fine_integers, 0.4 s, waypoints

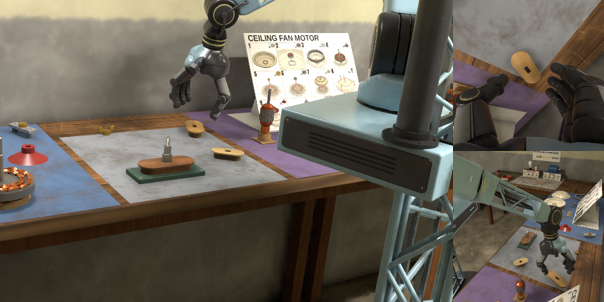R 693 -128 85, 22 -5 -97, 95 25 20, 79, tips 0 -52 176, 30 50 178, 0 50 178, -30 51 178. Camera -452 1152 540, 59 -74 -32, -75 -65 10
69261,-12845,8517,18002,23157,1462,7892,0,-5216,17603,3034,4993,17834,0,5006,17836,-3034,5054,17832

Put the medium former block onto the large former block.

69511,-12892,8481,23861,18258,1684,8016,0,-5257,17604,3034,5008,17836,0,5103,17834,-3034,5089,17835
